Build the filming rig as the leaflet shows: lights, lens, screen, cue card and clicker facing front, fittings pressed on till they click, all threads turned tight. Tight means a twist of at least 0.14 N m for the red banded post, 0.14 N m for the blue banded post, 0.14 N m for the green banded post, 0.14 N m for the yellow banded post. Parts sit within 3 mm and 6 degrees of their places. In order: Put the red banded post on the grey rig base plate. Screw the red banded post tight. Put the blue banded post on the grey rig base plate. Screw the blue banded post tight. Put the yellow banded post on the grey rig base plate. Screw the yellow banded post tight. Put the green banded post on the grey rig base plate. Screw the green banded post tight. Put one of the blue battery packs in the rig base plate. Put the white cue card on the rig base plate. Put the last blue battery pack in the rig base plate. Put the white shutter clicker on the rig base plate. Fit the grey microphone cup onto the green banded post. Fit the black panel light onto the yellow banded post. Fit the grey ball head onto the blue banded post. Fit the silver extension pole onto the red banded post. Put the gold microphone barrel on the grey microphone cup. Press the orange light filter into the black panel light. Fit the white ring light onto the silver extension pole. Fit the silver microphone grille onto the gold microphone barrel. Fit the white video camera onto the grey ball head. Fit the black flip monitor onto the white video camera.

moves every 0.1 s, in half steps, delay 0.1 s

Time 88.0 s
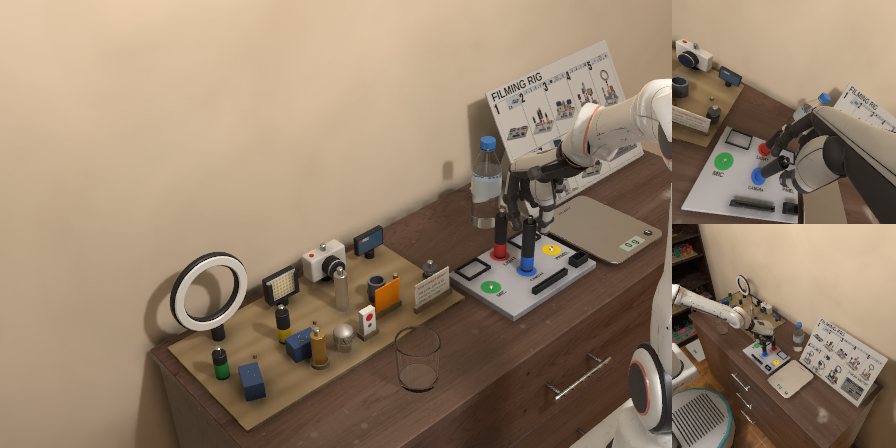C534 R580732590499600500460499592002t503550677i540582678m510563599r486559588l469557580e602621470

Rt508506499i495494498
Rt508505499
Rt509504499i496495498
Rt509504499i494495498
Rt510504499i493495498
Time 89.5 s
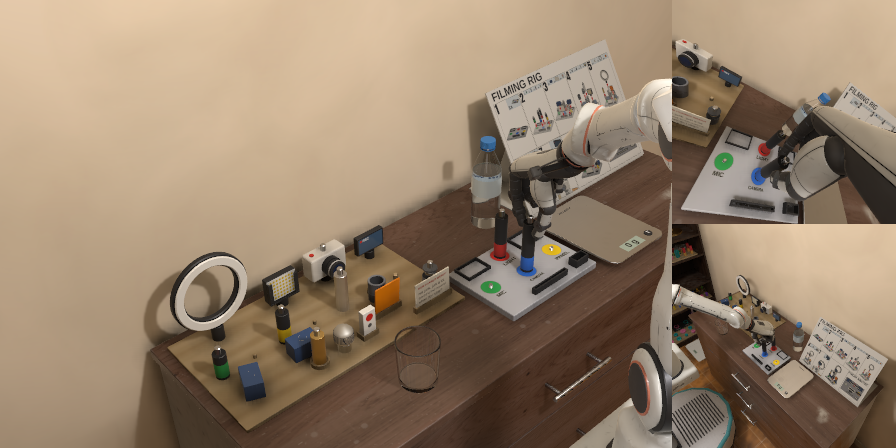C534 R580732590499600500460499592014t521541677i523591678m510563599r486559588l469557580e602621470

Rt485509500i514492500
Rt492509499i507492499
Rt501509499i500492499
Rt506509499i495491498
Rt507508499i495491498
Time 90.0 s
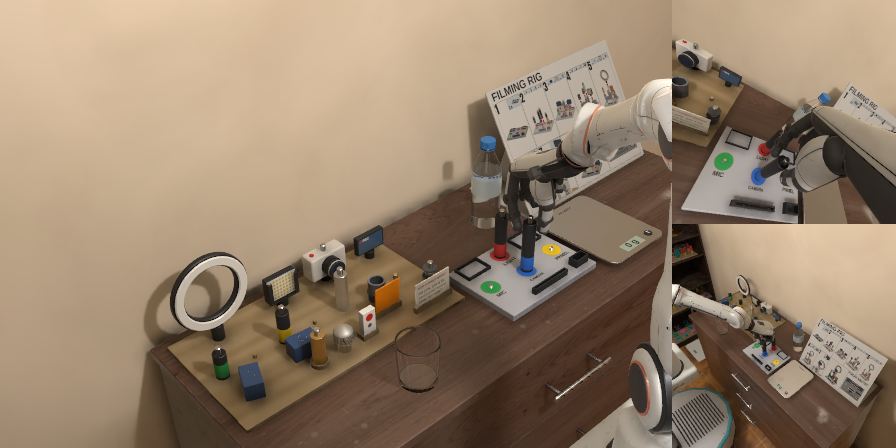C534 R580732590499600500460499592000t504552676i539581678m510563599r486559588l469557580e602621470

Rt508505500i496494498
Rt509504500i496495498
Rt510503500i495496498
Rt511503499i494495498
Rt512504498i493495497
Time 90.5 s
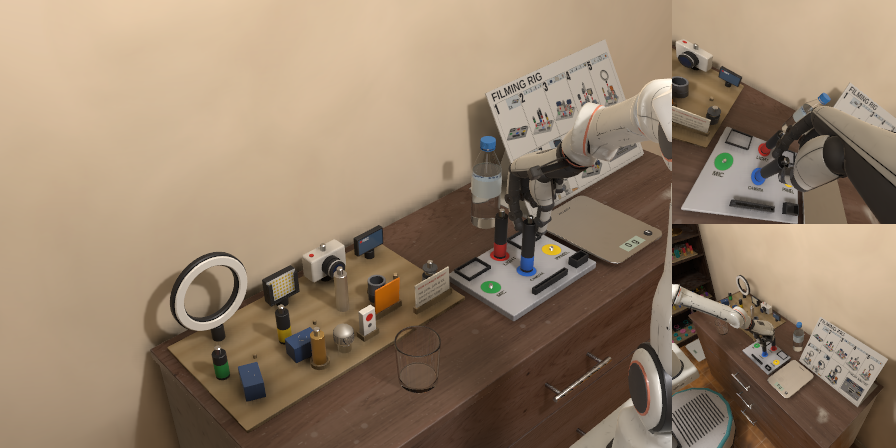C534 R580732590499600500460499592001t507551677i535582678m510563599r486559588l469557580e602621470

Rt512505498i493494497
Rt511507498i493493497
Rt510508497i494492497
Rt508509497
Rt503498500i498502500
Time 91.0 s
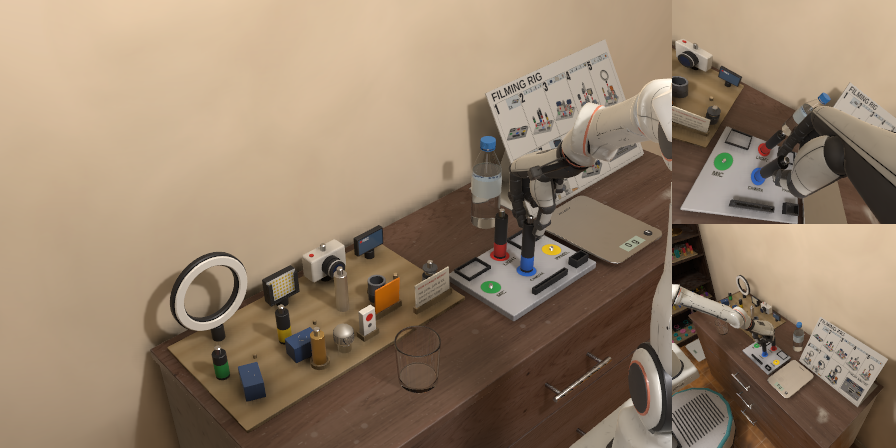C534 R580732591499600500460499592008t518545677i524587678m510563599r486559588l469557580e602621470

Rt501496500i500504500
Rt499496500i502504500
Rt493499500i508501500
Rt486504500i513497500
Rt484508500i515493500
